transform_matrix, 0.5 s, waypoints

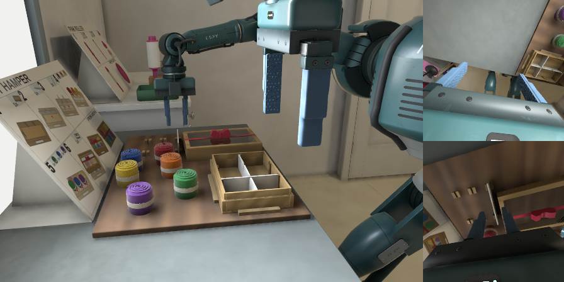R 516 -370 90, 0 8 -100, -100 1 0, 36. L 399 196 254, 0 0 -100, 0 -100 0, 110. Base. Camera 527 539 357, -11 -93 -34, -99 13 -3
right matrix: -0.009 -1.000 0.002 0.516 -0.997 0.009 0.076 -0.370 -0.076 -0.001 -0.997 0.090; gripper: 0.036
left matrix: 1.000 0.002 0.000 0.399 0.002 -1.000 -0.001 0.196 0.000 0.001 -1.000 0.254; gripper: 0.110
base: 0.000 0.000 0.000

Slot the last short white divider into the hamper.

right matrix: -0.009 -1.000 0.005 0.517 -0.999 0.009 0.032 -0.355 -0.032 -0.005 -0.999 0.077; gripper: 0.009
